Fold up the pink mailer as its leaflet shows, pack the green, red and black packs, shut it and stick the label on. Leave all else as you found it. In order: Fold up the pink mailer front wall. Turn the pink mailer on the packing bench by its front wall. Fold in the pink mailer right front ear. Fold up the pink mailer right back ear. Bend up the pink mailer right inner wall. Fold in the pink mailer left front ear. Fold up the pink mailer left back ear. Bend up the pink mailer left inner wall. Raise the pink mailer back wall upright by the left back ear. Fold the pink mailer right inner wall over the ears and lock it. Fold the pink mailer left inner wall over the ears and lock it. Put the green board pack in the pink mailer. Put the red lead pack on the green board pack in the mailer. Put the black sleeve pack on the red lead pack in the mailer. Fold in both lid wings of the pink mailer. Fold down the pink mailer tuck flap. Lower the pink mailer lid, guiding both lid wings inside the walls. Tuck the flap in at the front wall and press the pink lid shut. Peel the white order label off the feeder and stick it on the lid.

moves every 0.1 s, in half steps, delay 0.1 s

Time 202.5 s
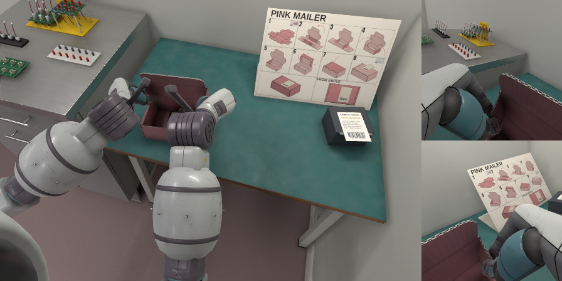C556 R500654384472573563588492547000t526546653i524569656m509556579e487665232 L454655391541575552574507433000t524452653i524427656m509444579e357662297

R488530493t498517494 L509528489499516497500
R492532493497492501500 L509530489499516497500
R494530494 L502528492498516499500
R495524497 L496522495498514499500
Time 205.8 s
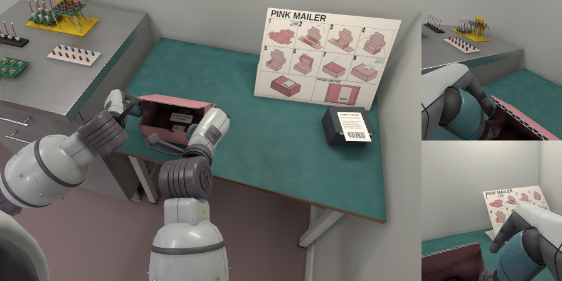C556 R497645362480568570569460559021t521530653i522587655m508555593e497657199 L450662389545573551569507428000t520455654i525430655m509444579e348662293

R486470485522484471500
R478474489522484471500
R470478496522484471500 L500504500
R461482502522484471500
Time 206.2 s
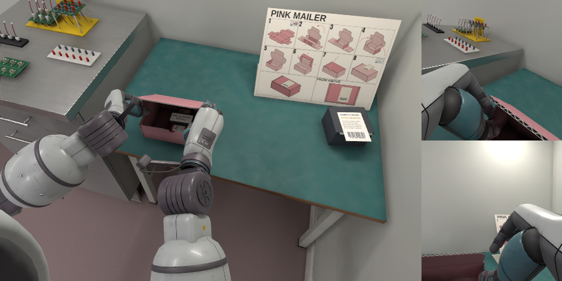C556 R493638359486561578552437558021t521530653i522587655m508555593e497654192 L451662389545573551569507428000t520454654i524430655m509444579e348662293

R455484508522484471500
R452488511522484471500
R451488512522484471500
R452488513522484471500 Lt500487496
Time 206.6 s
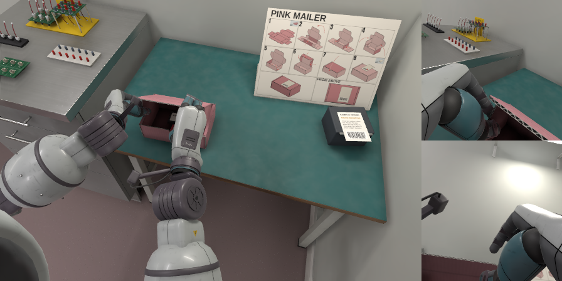C556 R484634361489551585530420552021t521530653i522587655m508555593e493655192 L451662389545573551569507428000t520455654i524430655m509444579e348662293

R456490515521484473500
R466502522516486477500
R479516532511490486500
R493528535506494494500
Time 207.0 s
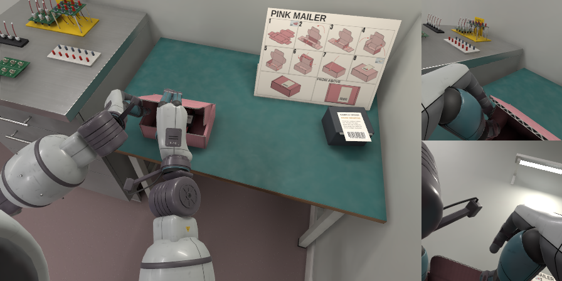C556 R476633365489541590509410542021t521530653i522587655m508555593e491658197 L451662389545573551569507428000t520454654i524430655m509444579e348662293

R501528533501496498500
R502520520
R502506508500500500500
hold
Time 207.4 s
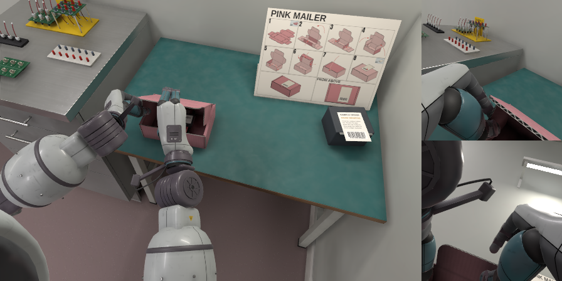C556 R475637371488540591506409541021t521530653i522587655m508555593e491659201 L451662389545573551569507428000t520454653i524430655m509444579e348662293

hold
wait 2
Lt501487496
R501500498
hold
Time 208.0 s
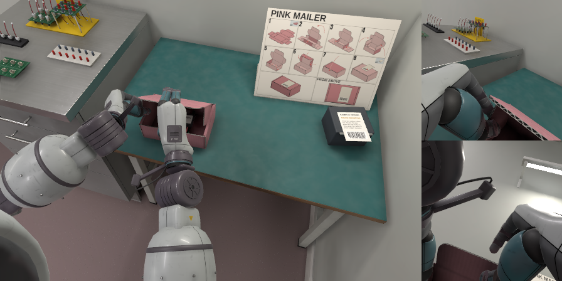C556 R475637371488540591506409541021t521530653i522587655m508555593e491659201 L451662389545573551569507428000t520454653i524430655m509444579e348662293

hold
hold
R495512501503508499500t500504500i500496500 L500502500499504502500t500493498i501506498
R489520503508514498500t500505500i501495500 L500502500500508500500t500501500i500501500
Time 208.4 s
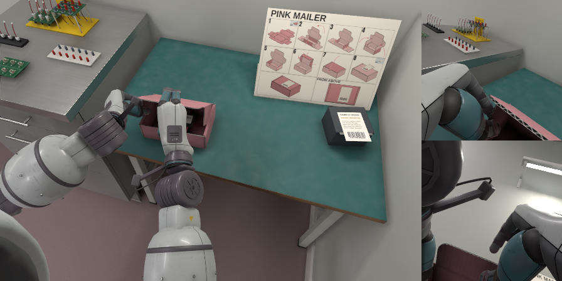C556 R475638371490539591507409540020t521530653i522586655m508555593e487660201 L451662389545574550568508427000t521454653i524430655m509444579e347662293

R487518502t500505500i501494500 L497502501498510499500i500499500
R495506501503504499500t500505500i501494500 L497502501498510499500t500501500
Rt500504500i500495500 L499500502500508500500t499500500
R504502500t500504500i500495500 L502500501500508500500t499500500i500499500
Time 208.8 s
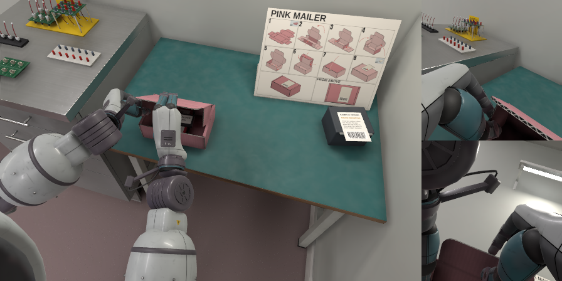C556 R474640371494537593508407537010t522537653i524579655m508555593e474662201 L450662389548574547564507423000t521457654i524428655m509444579e344662294

Rt500505500i500495500 L500500500500508500500t499504499i499495499m500500501
Rt500505500i501495500 L497500501500508500500t500509499i499491499m500499504
Rt500505500i501494500 L499500502500508500500t500512499i499487499m500502508
Rt500505500i500499500 L500498500500508500500i499491500m500502510
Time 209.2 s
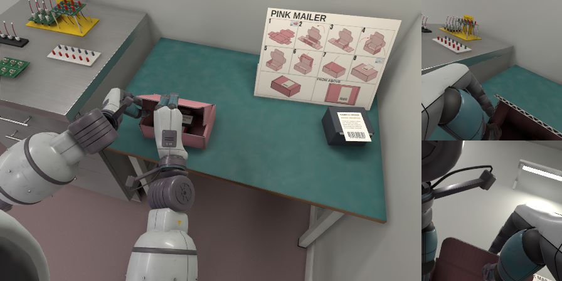C556 R474640371494537593508407537002t522542653i524574655m508555593e475662201 L450662389551574544559507420012t521464653i523419654m509444583e341661295

Rt500505500 L498494492t500504500i499496500
Rt500505500 L494490483m500500503e485500498
Rt500505500 L494488478m500500503
Rt499505500 L493488477
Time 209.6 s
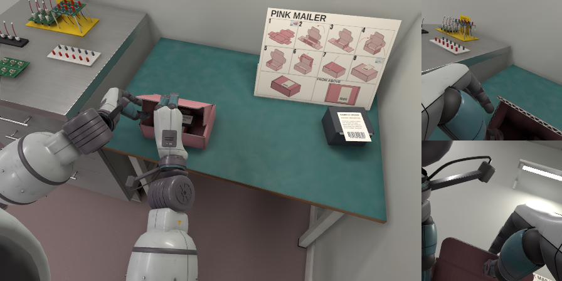C556 R474640371494537593508408537000t522548654i524574655m508555593e475662201 L449661386552574543558507419017t521468653i523415654m509446590e338661295

Rt500506498i501492498m500500499 L492484470500502500500
Rt501516494i503480494m501499496 L487480467502504501500m500500502
Rt503525489i505471489 L476476486506514506500e453488509
Rt503528487i505471487m500500496 L466472514508524510500e426470537
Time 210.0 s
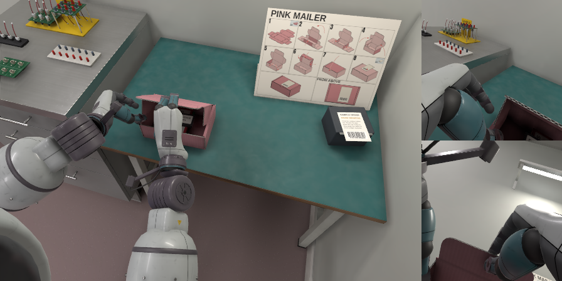C556 R474640371494537593508408537000t522552653i525570655m509554590e475662201 L447656380552574542554510416017t521468653i523415654m509446593e333660293

Rm500500496 L457472544511532513500e411454556
Ri503472487m500500496 L458476559511534516500e407446561
Rm500500496 L463480562511534516500e411440563
Rm500500496 L471480560511534513500e419436561
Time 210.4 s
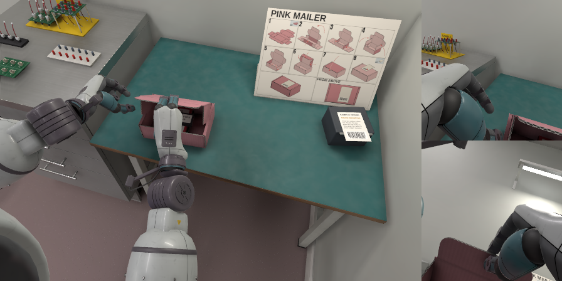C556 R474640371494537593509408537000t523553652i527569655m509554585e475662201 L439652390553577536532522408017t521468653i523415654m509446593e316650305

L481484556511536513500
Rm500500496 L489490554511536513500
L500494551511536513500
L509496547511536513500
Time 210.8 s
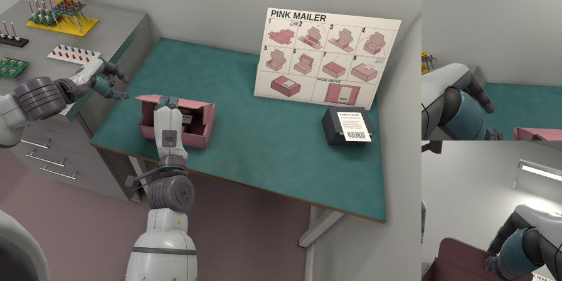C556 R474640371494537593509408537000t523553652i527569655m509554581e474662201 L436650401553580529505531405017t521468653i523415654m509446593e304638317

Rm500501498 L518500544509538512500
L525502540509538512500e484440562
L529504538509538512500e491438565
L531506537509536512500e500438566
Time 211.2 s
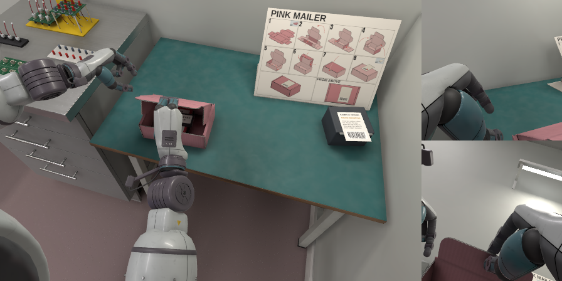C556 R474640371494537593509408537000t523553652i527569655m509555579e474662201 L441651409551584520477536410017t521468653i523415654m509446593e301626329

L535506539509536512500
L536506538509538512500
L536506538509538512500
L537506536509536512500
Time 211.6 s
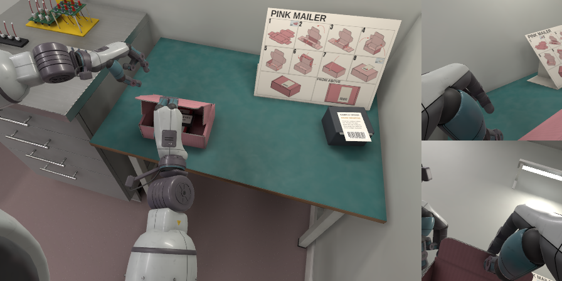C556 R474640371494537593509408537000t523553652i527569655m509555579e474662201 L448653416547587513451538422017t521468653i523415654m509446593e303612343

Rt503527488 L539506535509536512500
L539506535509536512500
L540506531507536511500
L540506526506534513500e557394572
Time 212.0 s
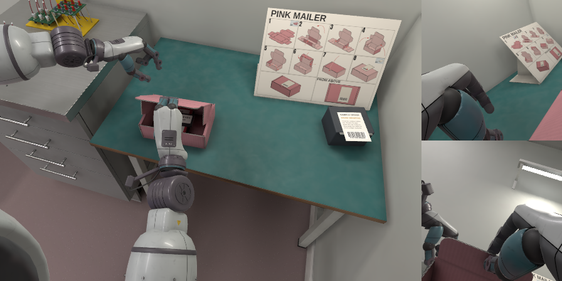C556 R474640371495537593509408537000t523552652i527569655m509555579e474662201 L455655422542591507429537440017t521468653i523415654m509446593e312593359

L544506520506532513500e568406562
L548510513507530511500e572434548
L555510505507528511500e570474530
L566518491507530511500e573512518
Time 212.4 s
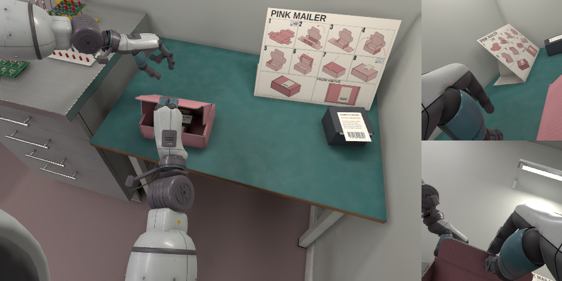C556 R474640371494537593509408537000t523552652i527569655m509555579e474662201 L465657425535594503415533459017t521468653i523415654m509446593e326580369

L576520478507530511500
L580518476508530510500
L578518475508528510500
L576522474507528511500e587522503
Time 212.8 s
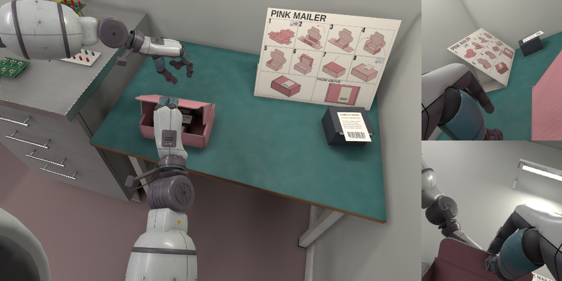C556 R474640371494537593509408537000t523552652i527569655m509555579e474662201 L481662420528596502406528480017t521468653i523415654m509446593e342587370

L566522472507524509500e576512501
L542526469504514505500e545512499
L514532469502506504500
L498532468
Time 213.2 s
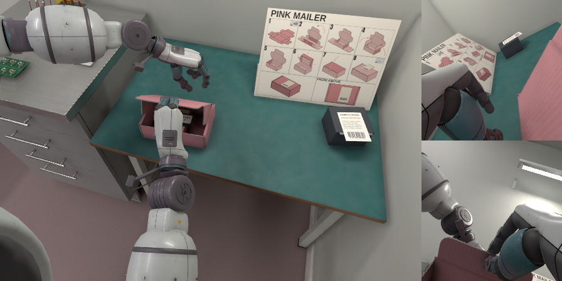C556 R475640371494537593509408537000t523552652i527569655m509555579e475662201 L490667414523597501403523492017t521468653i523415654m509446593e353590370

L494522475
L497512486
hold
hold
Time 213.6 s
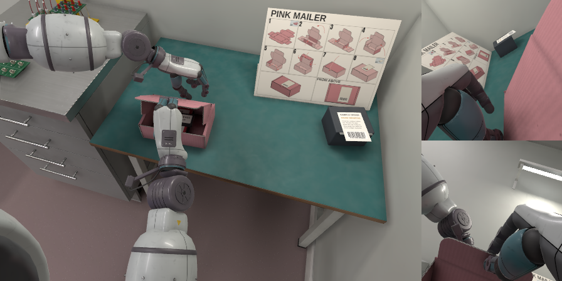C556 R474640371494537593509408537000t523552653i527569655m509555579e475662201 L489670411523597502403523493017t521468653i523415654m509446593e352591370

hold
hold
Rt504527488i503471487
R498500499 L498498499
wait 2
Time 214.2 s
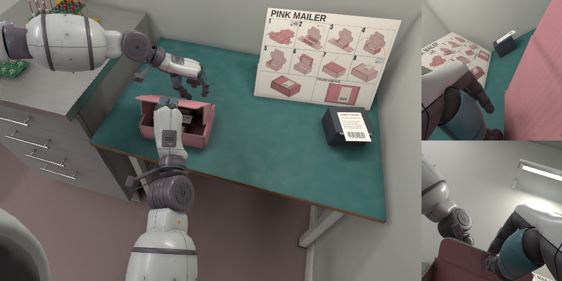C556 R474640371494537593509408537000t523552653i526569655m509555579e475662200 L489670411523597502403523493017t521468653i523415654m509446593e352591370

hold
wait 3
Re507498500
R500498500e510498499
Re510498499
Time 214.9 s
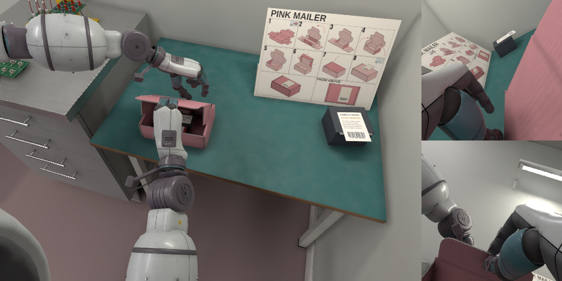C556 R474640371494537593508408537000t523552653i526569655m509555579e476662200 L489670411523597502403523493017t521468653i523415654m509446593e352591369

R500500500e507500500
Re509500501
Re510498499
Re509498501
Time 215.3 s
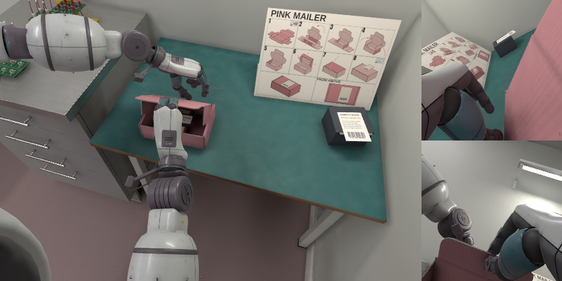C556 R474640371494537593509408537000t523552653i526569655m509555579e477662200 L489670411523597502403523493017t521468653i523415654m509446593e352591370

Re509498501
R499504497505502499500e508498498 L498502496
R499508497511500497500e509498496 L495500492
R499514495516500496500e508498498 L492498490
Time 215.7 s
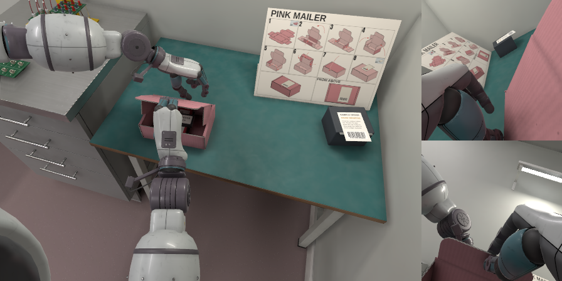C556 R474640371495533594508406534000t523552653i526569655m509555579e479661200 L489670410523597502403523493017t521468653i523415654m509446593e351590370

R497520493520500493500 L493500489
R498526492525500494500 L494500494t501500500
R500534493530500492500
R500538496530500492500
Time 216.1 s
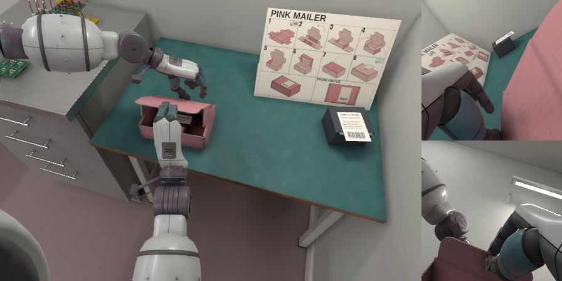C556 R474644369496516599504401517000t523553652i526570655m509555579e480661200 L487670409523597502403523493015t519467653i523415654m509446593e349590370

R500538500527500493500 L499502497t504502501
R501536505519500495500 Lt504503501
R502534508512500496500 Lt505503501
R503532511t502526488i504470486 Lt507504501
